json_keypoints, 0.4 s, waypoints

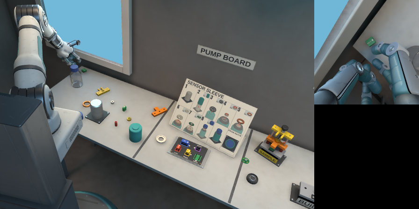R 763 229 861, 42 -27 -87, -73 46 -50, 29, tips 0 28 100, 28 -9 147, 12 17 147, -11 16 147, -28 -9 147. Base. Camera -483 -491 1754, 74 11 -67, 21 -98 6
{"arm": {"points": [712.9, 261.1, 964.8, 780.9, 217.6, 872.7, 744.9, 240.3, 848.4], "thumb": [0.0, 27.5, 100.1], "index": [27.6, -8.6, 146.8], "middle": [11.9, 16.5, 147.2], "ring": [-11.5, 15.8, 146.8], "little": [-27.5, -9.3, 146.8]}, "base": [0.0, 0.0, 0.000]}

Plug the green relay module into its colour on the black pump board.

{"arm": {"points": [712.8, 261.1, 964.8, 771.5, 223.5, 866.4, 754.3, 234.4, 854.8], "thumb": [0.0, 27.5, 99.7], "index": [28.3, -8.9, 147.0], "middle": [0.2, -0.4, 134.6], "ring": [0.2, -1.0, 134.1], "little": [-27.8, -9.5, 146.7]}, "base": [-0.2, -0.2, 0.000]}
